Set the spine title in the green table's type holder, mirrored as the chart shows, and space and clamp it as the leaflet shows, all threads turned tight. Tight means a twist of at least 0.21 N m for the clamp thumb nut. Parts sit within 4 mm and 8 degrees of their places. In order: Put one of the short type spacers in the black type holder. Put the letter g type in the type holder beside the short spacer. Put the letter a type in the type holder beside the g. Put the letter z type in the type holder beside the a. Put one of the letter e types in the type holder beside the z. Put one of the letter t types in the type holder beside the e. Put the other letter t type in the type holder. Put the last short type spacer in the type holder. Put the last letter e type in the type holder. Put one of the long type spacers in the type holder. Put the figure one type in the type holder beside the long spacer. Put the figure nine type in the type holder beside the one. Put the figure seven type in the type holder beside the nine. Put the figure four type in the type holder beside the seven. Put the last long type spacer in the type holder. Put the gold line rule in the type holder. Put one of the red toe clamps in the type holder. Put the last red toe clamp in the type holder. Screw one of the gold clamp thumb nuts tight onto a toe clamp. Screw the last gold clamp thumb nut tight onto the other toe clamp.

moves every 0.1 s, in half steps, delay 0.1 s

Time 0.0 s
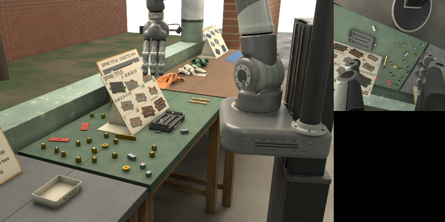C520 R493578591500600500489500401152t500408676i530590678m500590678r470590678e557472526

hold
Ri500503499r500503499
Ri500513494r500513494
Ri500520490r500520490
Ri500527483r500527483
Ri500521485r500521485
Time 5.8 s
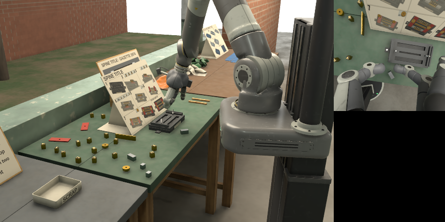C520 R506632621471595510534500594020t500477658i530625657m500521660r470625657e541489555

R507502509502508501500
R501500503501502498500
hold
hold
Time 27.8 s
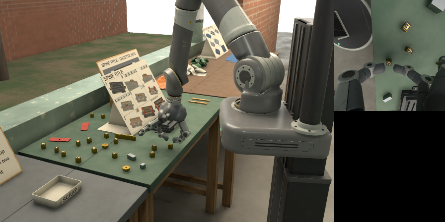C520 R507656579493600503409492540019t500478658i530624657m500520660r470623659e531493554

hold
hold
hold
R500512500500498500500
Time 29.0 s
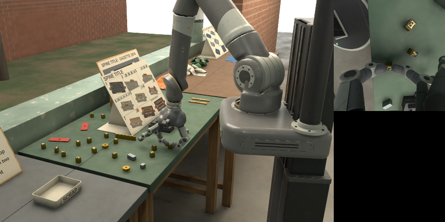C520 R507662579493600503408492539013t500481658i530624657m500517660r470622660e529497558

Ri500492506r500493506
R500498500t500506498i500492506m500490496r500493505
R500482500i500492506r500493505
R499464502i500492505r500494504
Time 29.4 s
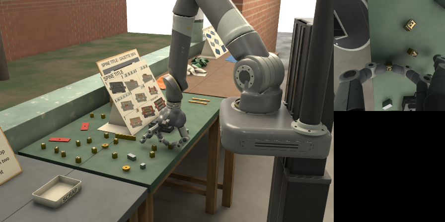C520 R507662579493600503408492539012t500481657i530615665m500516660r470613667e528497558

R499446506500506500500i500492505m500490495r500493504
R500436515500518500500i500492505r500494504
R498438540501548503500i500492505r500494503
R494446565501576503500i500492504r500495503e485482454
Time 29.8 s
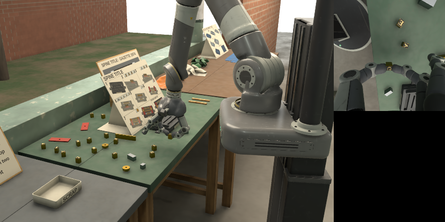C520 R506649582493600504414492550012t500481658i530605671m500516660r470605672e532490550

R493466577502590501500i500492504
R491484581504594502500i500494503r500496502
R493494582504596502500r500498501
R494496585504596500500
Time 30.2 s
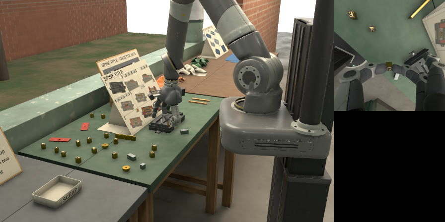C520 R505643599496599510466489593011t500481658i530596676m500516660r470600675e526489543

R492500584505594498500r500498500
R490502583505594498500
R492502584505596498500r500498501
R491500586505596498500r500497501
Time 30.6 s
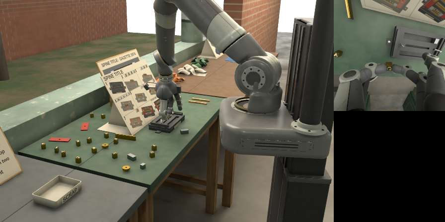C520 R504643618506599512539487591011t500481658i530595676m500516660r470597675e510501541

R491500586505594498500
R494502585504594495500
R494502585504594495500
R494504585503594497500
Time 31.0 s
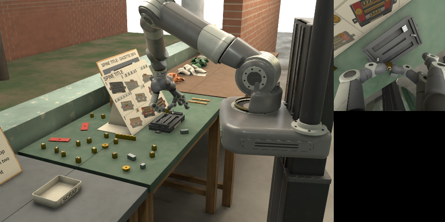C520 R502643636516599506590483541011t500481658i530595676m500516660r470594676e496522546

R494510580501588498500
R495514572501580498500
R498520556501562498500
R499524539501544498500
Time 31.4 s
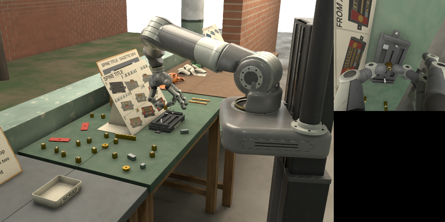C520 R501645653520598495595480478011t500481658i530595676m500516660r470594676e497544561

R499522523502526501500
R499520513501512503500
R500516504501504503500
R499512502502502501500
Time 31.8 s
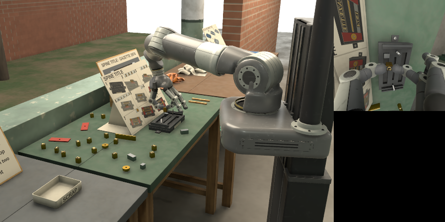C520 R501650658519598491590479461011t500481658i530595676m500516660r470594676e502553570

R500506500
hold
hold
hold
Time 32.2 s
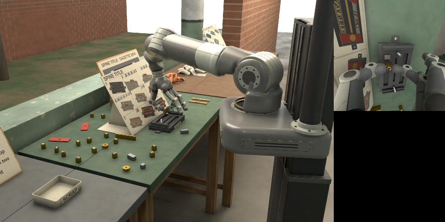C520 R501651658519598492589480460011t500481658i530595676m500516660r470594676e502554570

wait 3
R498508499500498500500
R498518499501498498500
R498522499501498498500
R498516499
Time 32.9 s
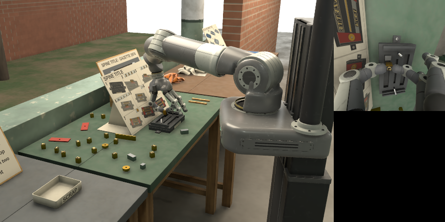C520 R500654658520598492590479461011t500481658i530595676m500516660r470594676e501555570

R498510499
R497508501501500503500
R500510500506500511500
R504510500509500519500
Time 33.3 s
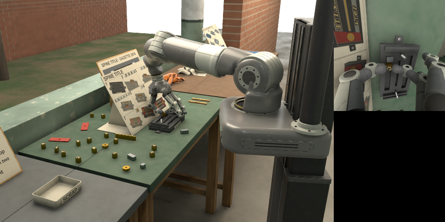C520 R500657658518598493590481461011t500481658i530595676m500516660r470594676e501557570

R506506501506500516500
R505502504503500508500
R502500505
hold
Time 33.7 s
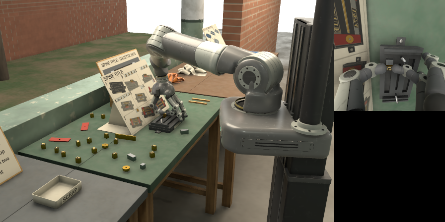C520 R501658658508600497592491461011t500481658i530595676m500516660r470594676e501552569

hold
hold
Rt500503499m500495498
Rt500500499m500499500
R500500500t500498500m500501500
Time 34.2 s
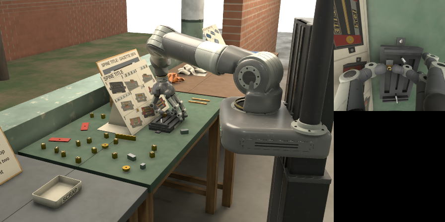C520 R501658659508600497592491461012t500481658i530595676m500516660r470594676e501552569

Rt500498500m500502500
Rt500498500
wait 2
R500498500
R501488498
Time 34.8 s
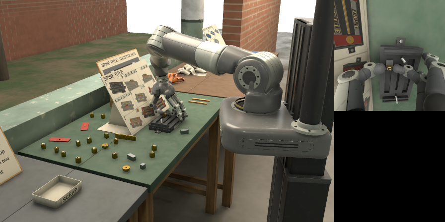C520 R501658659508600497592491461017t500478658i530595676m500519661r470594676e501552569

R501472498i500511494r500511494
R499458487500502500500i500517491m500501499r500517491
R495448465500504500500i500517490r500522487
R490452437500508500500t500499500i500516489m500502500r500517489
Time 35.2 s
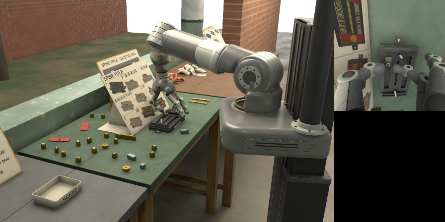C520 R501653657508600497591491460017t500478658i530604671m500519660r470604671e500548567

R488470406500512500500i500513490r500512491
R485486387498514499500i500510492r500507494e455456407
R485494383498514499500r500505496
R486498381498514499500
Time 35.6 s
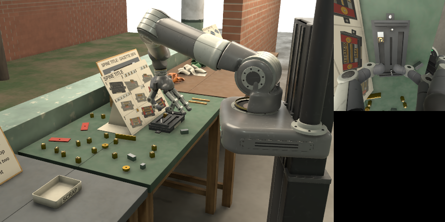C520 R498645638507600497588493453019t500478658i530622659m500520660r470622659e492535550

R486500381498514499500
R485500383498516499500i500501499
R485502383496516498500
R485504383496514498500
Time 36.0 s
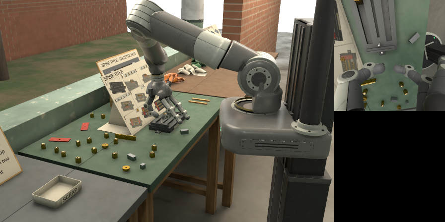C520 R495645612506600497582493443020t500478658i530624657m500520660r470625657e486527529

R487508383498514499500
R488516392498514499500
R490528411498510499500
R491534435498506499500
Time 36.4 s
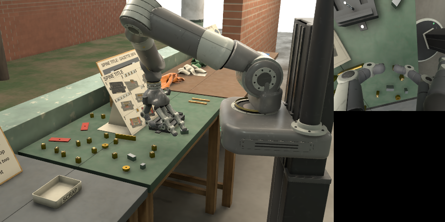C520 R492647587505600495575493434020t500478658i530625657m500520660r470625657e485523508

R493534460498504499500
R493528475498502499500
R496522485
R497514492
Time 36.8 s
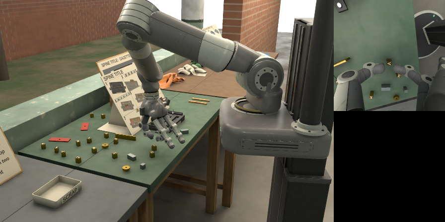C520 R490654576506600495572492432020t500477658i530625657m500520660r470625657e483526501

hold
hold
hold
hold
hold
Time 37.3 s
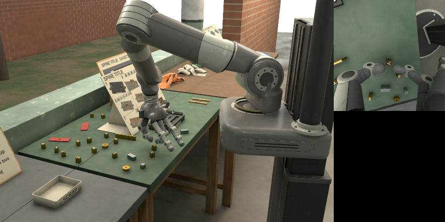C520 R490656575506600494573492432020t500477658i530625657m500520660r470625657e483527500

R500512500
R502524501m500499500
R502528501t500502499i500498502m500496498r500499501
R503524499t500503500i500501500m500497500r500499500
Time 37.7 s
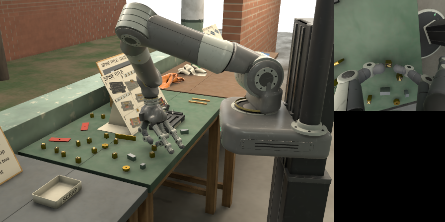C520 R490659575506600494573492432019t500478658i530625657m500520660r470625657e482529501

R503516499t500505500m500496500
R500506500m500496501r500501499
Rt500499500i500499500m500499500
R500502500t500501499i500498502m500495497r500502498
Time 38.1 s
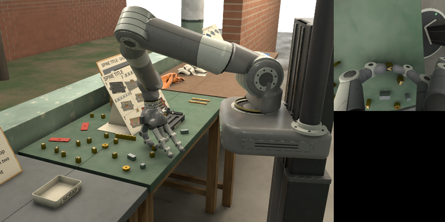C520 R490662575506600494573492432013t500481658i530624657m500517660r470621661e481531502

Rt500504498i500495504m500491495r500497502
Rt500505497i500493506m500490495r500493505
R500498500t500506498i500492506r500493505
R500484500i500492506r500496503
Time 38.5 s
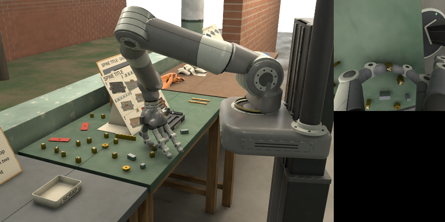C520 R490662575506600494573492432012t500481657i530617664m500516659r470612668e481532502

R499464502i500492506r500499500
R499446506i500492505m500490496r500501499e512470488
R502436516500498500500i500495503
R506438546499494497500
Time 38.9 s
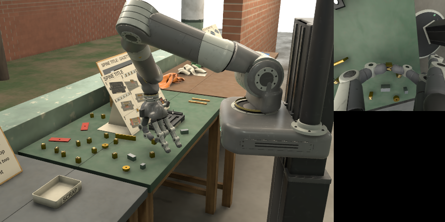C520 R490653576505600495573492432012t500481657i530607671m500516660r470604673e483527500

R509448580497490497500t500506497i500496502r500504497
R511466605495488496500
R512482614495486496500i500496502
R512492614495486496500i500496502
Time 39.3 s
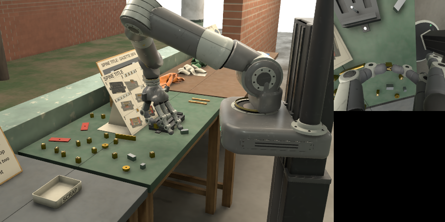C520 R492643595509599493578489438011t500481657i530603673m500516660r470602674e485523512

R514498615497486497500
R513500617499486497500i500496502
R514500615500486496500
R512500614500486496500
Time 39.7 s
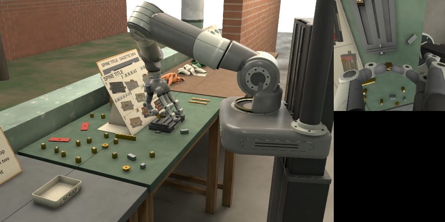C520 R495643620513599491584484448011t500481657i530598675m500516660r470602674e487530535

R512504614499486497500
R511508607499486497500
R511512596499488497500
R507520570501490498500
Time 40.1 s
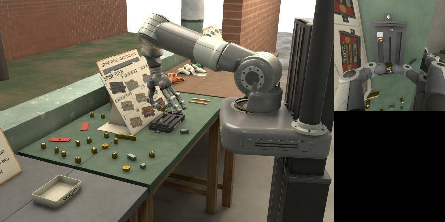C520 R498644645518598491588480457011t500481657i530597675m500516660r470602674e494541556

R505526544502494501500
R499524522
R498520510502498501500i500498500m500490495r500506496
R498516506
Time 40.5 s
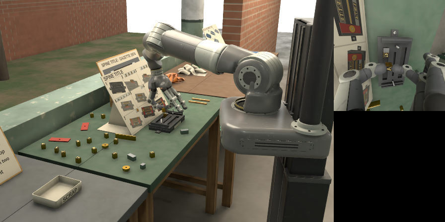C520 R499649654519598491590479461011t500481657i530597676m500516660r470602674e500549567

R499512502
R500506500
hold
hold
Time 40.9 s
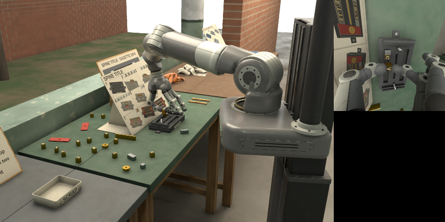C520 R499651654519598492590479461011t500481657i530595676m500516660r470603674e500551568

hold
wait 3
R500510500
R500518500
R500520500
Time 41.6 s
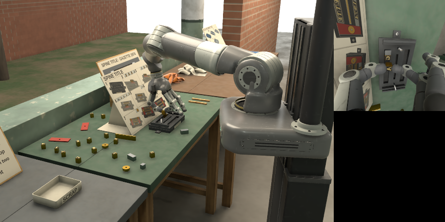C520 R499653654519598492590479461011t500481657i530595676m500516660r470603674e500552568

R498516499
R498512499
R497508501
R500510500505500509500
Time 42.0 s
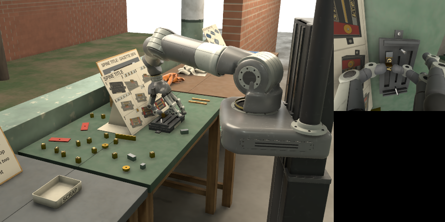C520 R499656654519598492590479461011t500481657i530595676m500516660r470603674e500554568

R503512497509500519500
R506506501508500517500
R506500507503500508500
hold
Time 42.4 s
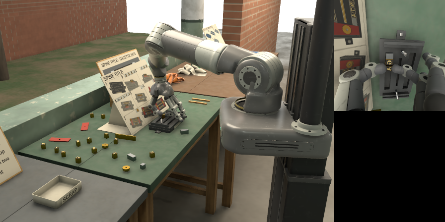C520 R499658655509600496591490460011t500481657i530595676m500516660r470603674e500550567

R501500503
hold
hold
hold
Rt500503499m500495498r500503498
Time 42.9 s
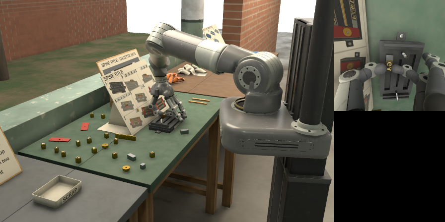C520 R500658655509600496591491460011t500481657i530595676m500516660r470603674e500550568

Rt500500501m500499500r500501500
Rt500498500m500501500
Rt500497500m500502500
Rr500501500
Ri500502499m500502500
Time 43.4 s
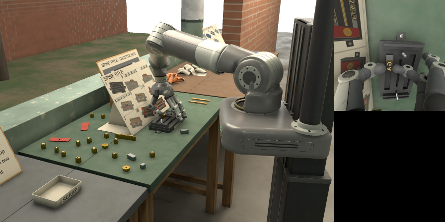C520 R500658655509600496591491460016t500479658i530595676m500518660r470603673e500550568

Ri500505498r500503498
R500498500i500505498r500503498
R500488500
R500472500t500501500i500506497r500507496
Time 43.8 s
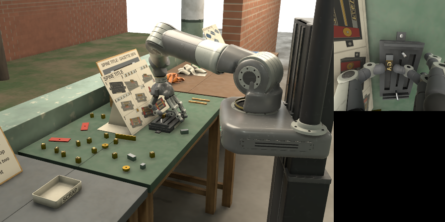C520 R500658655509600496591491460018t500478658i530600674m500519660r470603673e500550568

R492458488500488500500i500514491r500512492
R482450466500466500500i500516490r500515489
R468448443500442500500t500499501i500515490r500513490e472436438
R454454419500420500500i500511492e473422421
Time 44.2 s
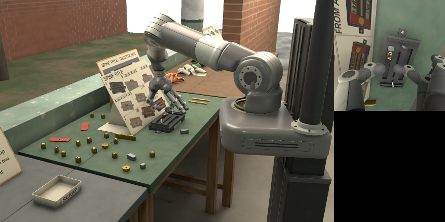C520 R497648651509600498597491478017t500479657i530615665m500519660r470617664e499542563

R446458407501408498500t500499500i500507494r500505495
R444458402499404497500r500503497
R447458401499404497500m500501500r500504497
R451460402499402497500r500503497
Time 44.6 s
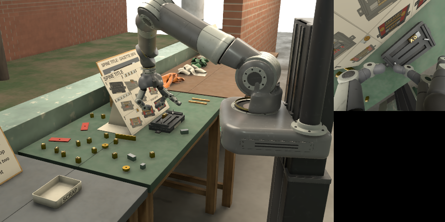C520 R485639630508600505588491546018t500478658i530624658m500519660r470620661e495523545

R457464403499404497500r500503497
R463470404498404499500r500502498
R469474404498404499500
R476478405498406499500
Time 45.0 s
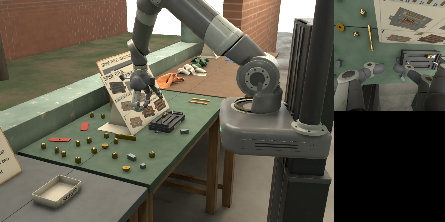C520 R476631609503599510531490594019t500478658i530624657m500520660r470624657e502504531

R481482403498406499500
R487484403500404500500
R489486404500404500500
R491488405498406499500
